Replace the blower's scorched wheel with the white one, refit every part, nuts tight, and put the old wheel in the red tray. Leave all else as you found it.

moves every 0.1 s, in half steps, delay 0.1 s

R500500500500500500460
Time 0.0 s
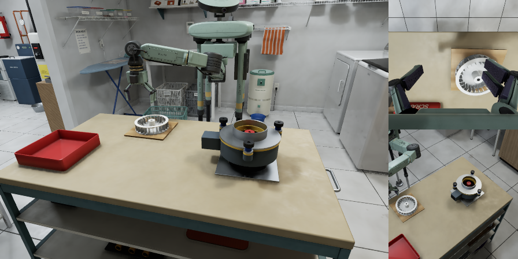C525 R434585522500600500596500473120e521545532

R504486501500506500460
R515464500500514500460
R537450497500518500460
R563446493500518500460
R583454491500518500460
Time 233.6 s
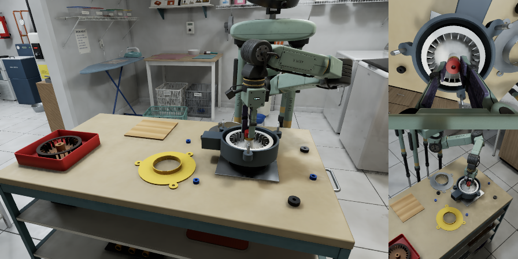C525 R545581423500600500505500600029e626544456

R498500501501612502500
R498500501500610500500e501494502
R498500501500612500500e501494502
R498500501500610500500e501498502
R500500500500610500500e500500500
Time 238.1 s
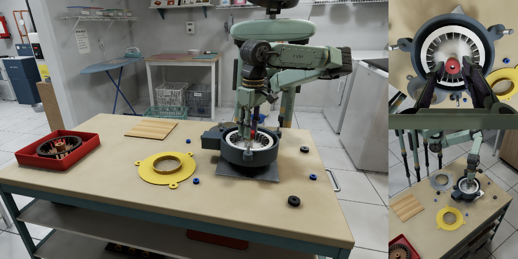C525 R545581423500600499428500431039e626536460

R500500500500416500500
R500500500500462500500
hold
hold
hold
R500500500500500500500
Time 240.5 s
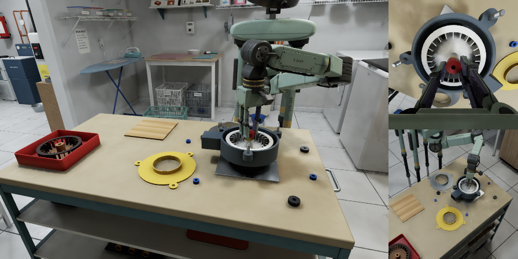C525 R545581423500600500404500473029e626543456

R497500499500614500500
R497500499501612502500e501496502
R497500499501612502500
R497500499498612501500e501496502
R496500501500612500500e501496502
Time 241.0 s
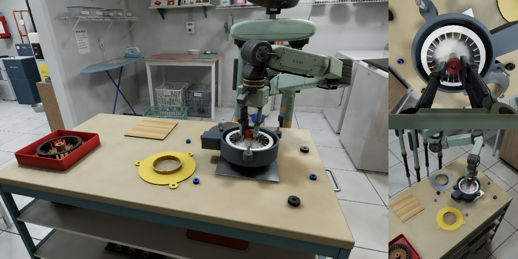C525 R545582423500600500428500570029e626545455

R496500501501612502500e500500500
R496500501501614502500e503498501
R498500501500612500500
R498500501500610500500e499504498
R498500501501612502500e500500500
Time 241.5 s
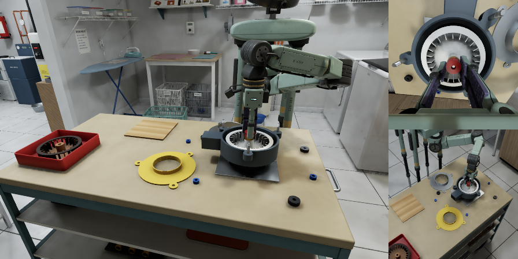C525 R545582423500600500525500597029e626545455

R498500501500612500500e500502500
R498500501500614500500e501498502
R498500501500610500500
R498500501500610500500e501496502
R498500501500610500500
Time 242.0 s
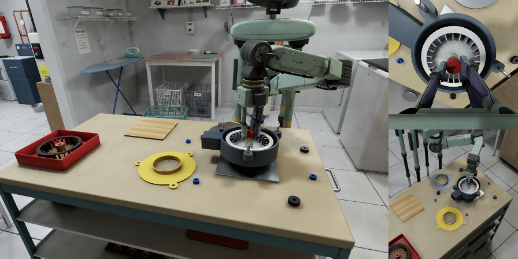C525 R545582423500600500599500516029e626545455

R500500500500610500500e501494502
R500500500500612500500e501494502
R499500498500614500500
R497500497500604500500
R495500497498564501500
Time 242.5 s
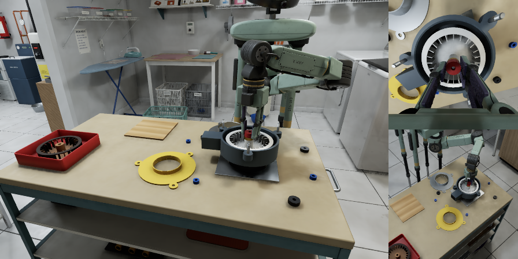C525 R545582423500600500572500431030e626546455

R500500500498524501500
hold
hold
R499500498500502500516
hold
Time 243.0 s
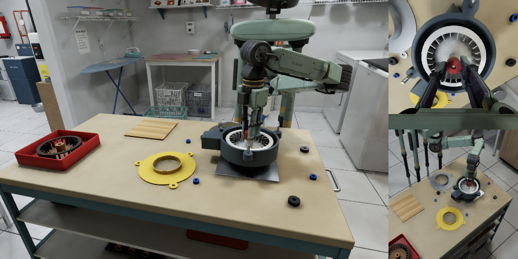C525 R545582423500600500551500414029e625548454

hold
hold
hold
hold
R500496500
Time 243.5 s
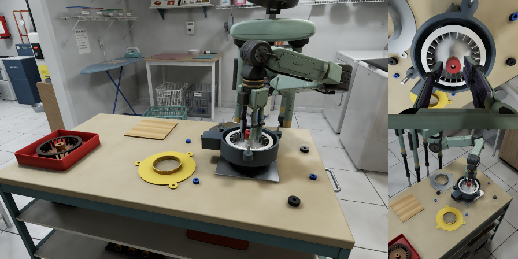C525 R545582423500600500550500413045e625548454

R500480500500498500500
R494464500500492500500
R473466500500480500500
R451480498500472500540
R432490496500468500540
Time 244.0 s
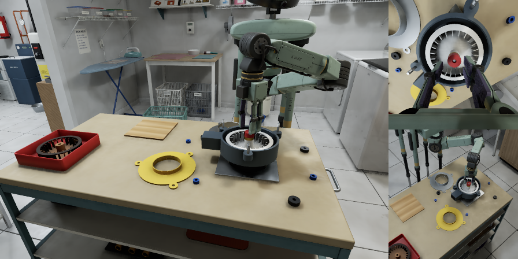C525 R541575423500600500558500419045e619543453

R419494496500466500540
R415498495500464500540
R417500494498466501540
R417502494499466503540
R417504496499466503540
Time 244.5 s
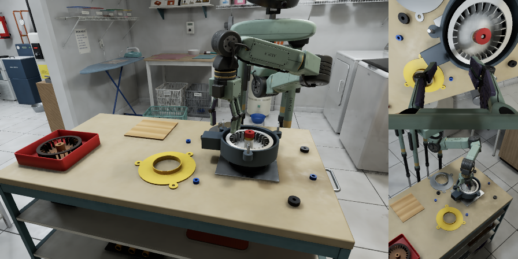C525 R521574421501600500579500439076e602540450

R417508494500466500535
R417510494500466500500
R419516496498466501500
R421522495498466501500
R421530495499468503500
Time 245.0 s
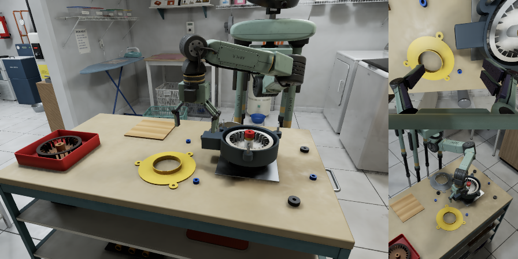C525 R498577420501600500595500468119e580539450

R423538494499468503500
R434548495498466501500
R443556497500466500500
R457566496500466500500
R470568497498466501500
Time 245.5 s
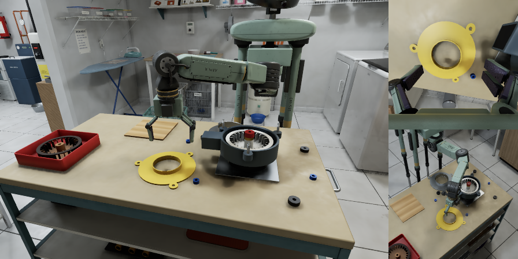C525 R479588419500600501600500500120e561545452

R483558499499466503500
R494540500499470503500
R500522500500482500500
R500506500500496500500
hold
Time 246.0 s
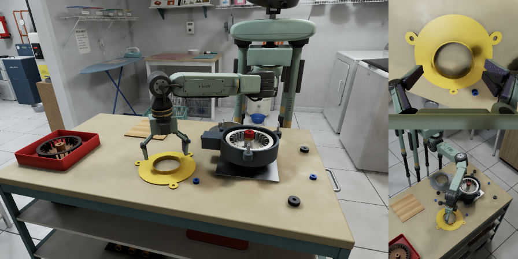C525 R475601418500600500596500527120e558551451

hold
R502518499
R502536499
R500538500
R500528500
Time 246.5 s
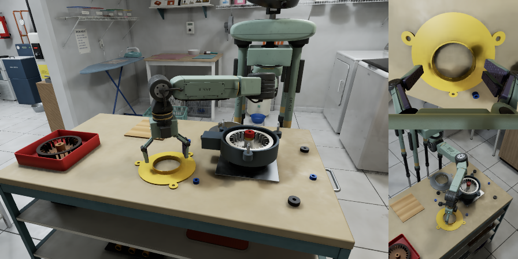C525 R475605418500600500596500527120e559553450

R500514500e504500499
hold
hold
R500500500500500500470
hold
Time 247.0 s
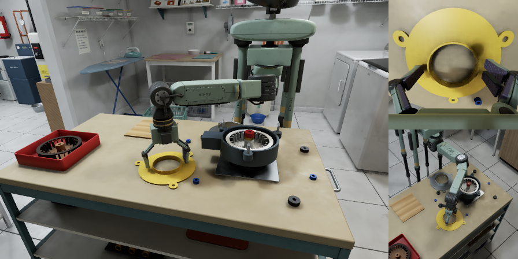C525 R475609418500600500596500527120e559554450

R500500500
hold
hold
hold
hold
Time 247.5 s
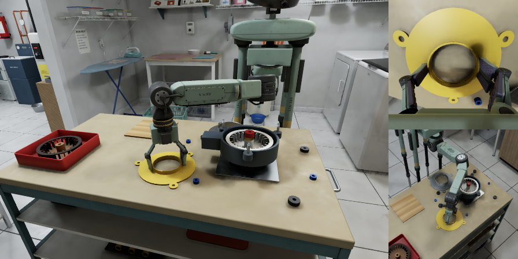C525 R475609418500600500596500527101e559554450

hold
hold
hold
R500476500500504500500
R500446500500508500500
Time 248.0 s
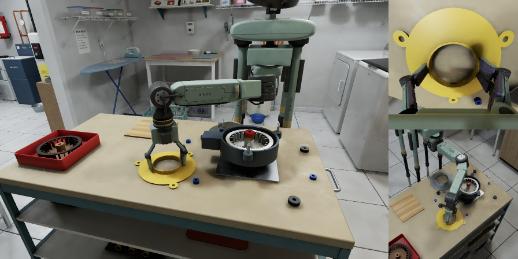C525 R475609418500600500596500527100e559554450

R502416499500510500500
R502398499500514500500
R504388501500514500500
R509394503500514500500
R519410500500514500500
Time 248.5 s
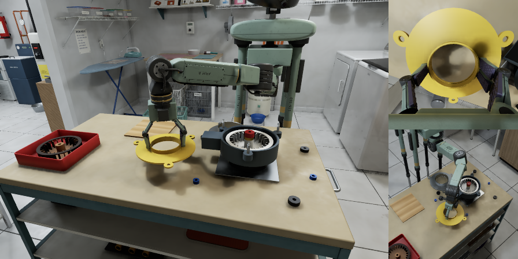C525 R475587418500600500599500517100e557544454

R530434501500514500500
R559464503500514500500
R592488505500514500500
R611498506500514500500
R609500506502514499500
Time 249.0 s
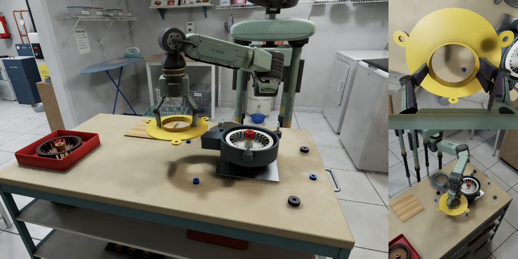C525 R489571419499600499600501503100e569536453

R611500508501514497500
R609500506501514497500
R613502507502514499500e610498510
R613504507502514499500
R611504506502514499500
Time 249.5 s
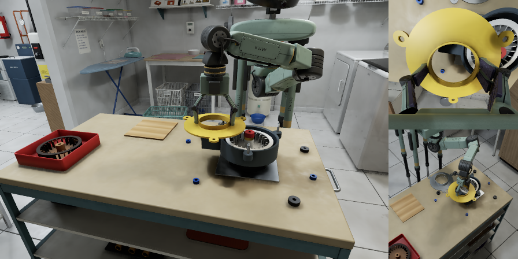C525 R522572421499600499599501488100e606535453

R606504505501514497500
R589508504501514497500
R564510503502512499500
R534508502
R511502501
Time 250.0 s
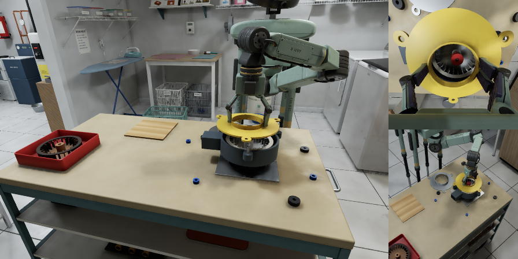C525 R545573422499600500597501476100e624539458

hold
hold
R498510501500502500500
R498518501
R500520500
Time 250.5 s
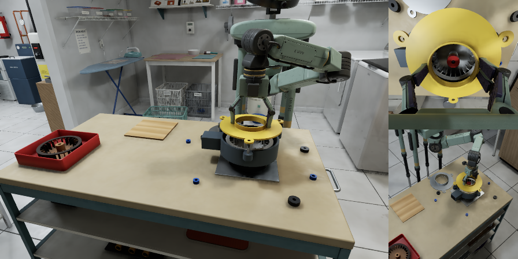C525 R545575423500600500597500475100e624539457

R502516499
R500516500
R500518500
R500520500
R500518500
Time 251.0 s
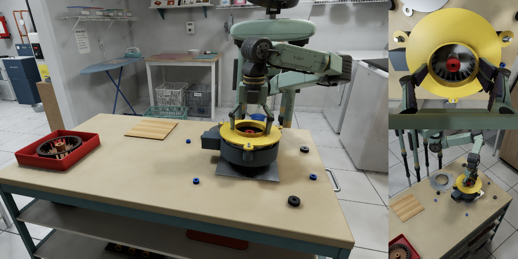C525 R545580423500600500597500475100e626541457

R500516500
R500514500
R500510500
hold
hold
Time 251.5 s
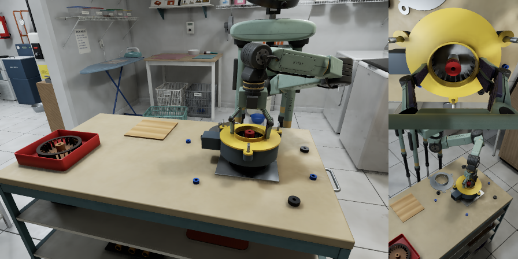C525 R545583423500600500597500475100e626543456

R500502500500500500519
hold
hold
hold
hold
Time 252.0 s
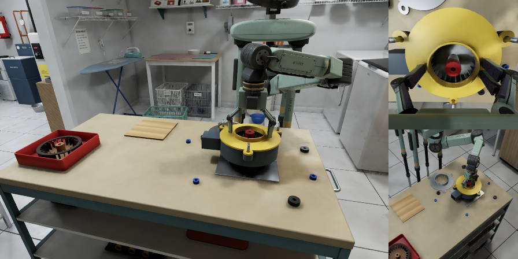C525 R545584423500600500597500475118e626544456

hold
R499488503500494500500
R497466505500482500500
R497454524500468500500
R495454552500454500500e506452525
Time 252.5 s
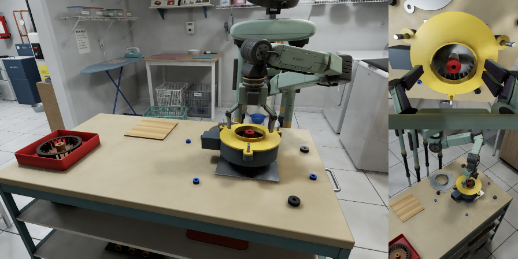C525 R544578425500600500599500488120e626539458

R494466575500448500500e512448532
R491482593500446500500e515472522
R489494602502444499500e512490513
R490504604502444499500e510500505
R489510602502446499500e504504501
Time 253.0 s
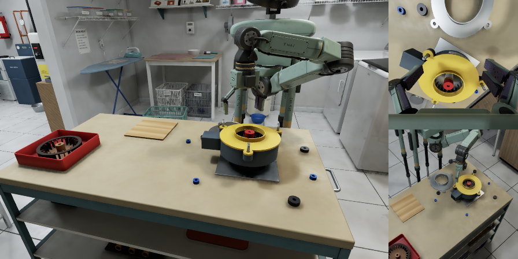C525 R542573449500600499592500538120e629532463

R489518602503446501500e500512494
R490530597503446501500e499506496
R491542593502446499500e491512486
R492556584502444499500e484532474
R493572565503446501500e487530477
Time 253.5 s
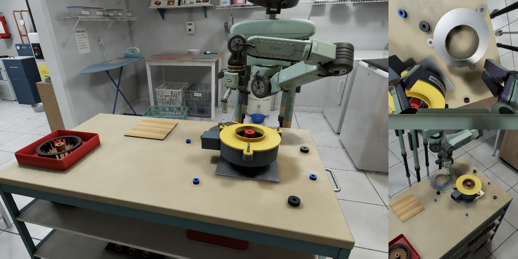C525 R540581473500600499565500576120e628533462

R495576544503446501500e489532478
R497566524503446501500e493524485
R499546509501458502500e499508496
R501520502500480500500
hold
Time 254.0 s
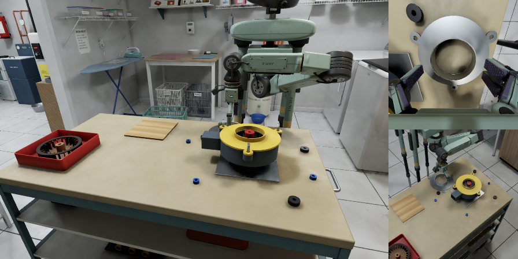C525 R539597481500600499525501597120e626539458

hold
hold
R498526501
R498554501
R498558501
R500544500
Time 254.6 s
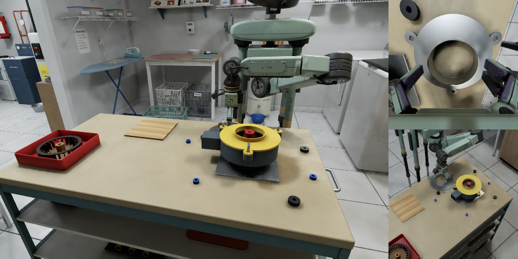C525 R539605482500600500525500597120e625542456

R500524500
R500508500
hold
R500498500500500500479
R500500500
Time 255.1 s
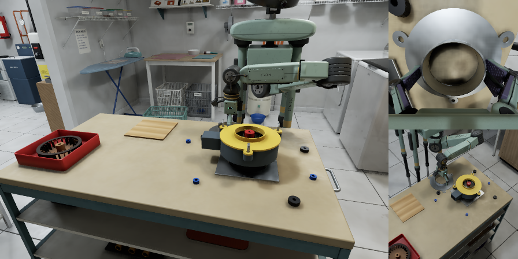C525 R538609482500600500525500597120e625543456

hold
hold
hold
hold
hold
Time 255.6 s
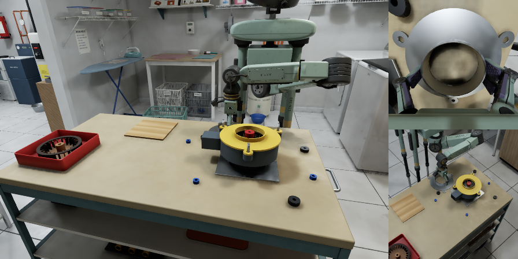C525 R538609481500600500525500597111e625543456

hold
hold
hold
R500474500500496500500
R500444500500490500500e505484509
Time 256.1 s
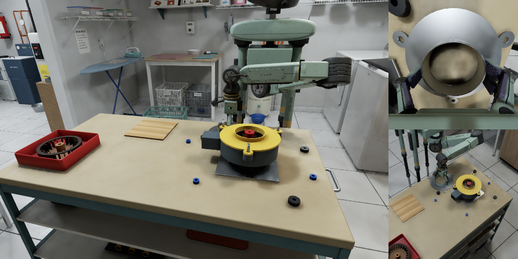C525 R539609482500600500524500597111e625543456

R499414498500486500500e501496502
R501396497500486500500e499492503
R501386496500484500500
R500390492500484500500
R502410485500484500500
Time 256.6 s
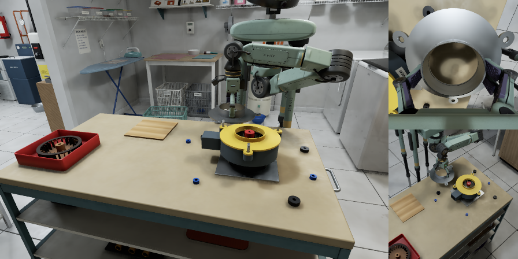C525 R539580480500600500510500600111e625536459

R503432470500484500500
R506464438500484500500
R509488407500484500500
R511500392500484500500
R512500390498484501500
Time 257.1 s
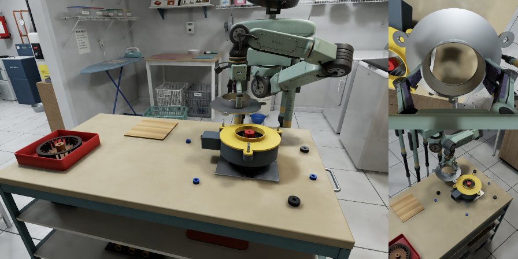C525 R540571464500600501496499600111e627534461

R512500390497484499500
R511500388497484499500e496498499
R511502388498484501500e491494499
R511504394498484501500
R508508412498484501500
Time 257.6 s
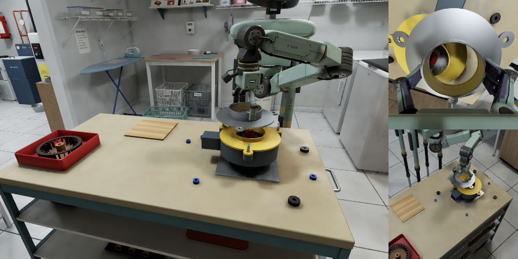C525 R544572435500600501481499598111e627536460

R507510433497486499500
R503506463497492499500
hold
hold
hold
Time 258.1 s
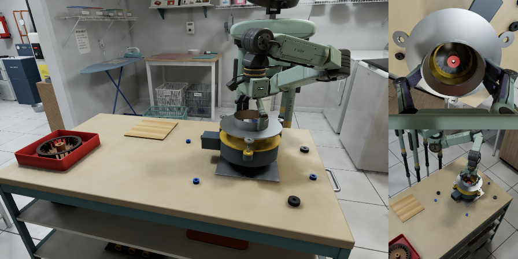C525 R545574423500600500473500596111e624537458

R498508501
R498518501
R500520500
R500518500
R500518500
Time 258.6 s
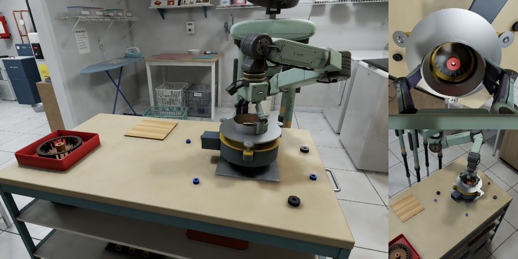C525 R545577423500600500473500596111e625539458

R500518500
R500518500
R500516500
R500508500
hold
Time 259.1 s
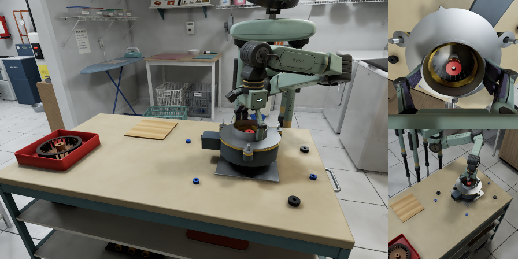C525 R545583422500600500473500596111e626541457

hold
R501502502500500500510
hold
hold
hold
R500486500
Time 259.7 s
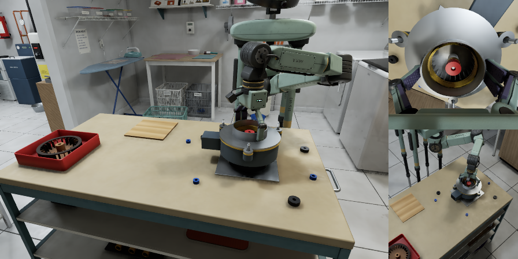C525 R545583423500600500473500596120e626541457

R500462500
R497440499500496500500
R495426497500490500500
R480436489500484500500
R457466476500478500500
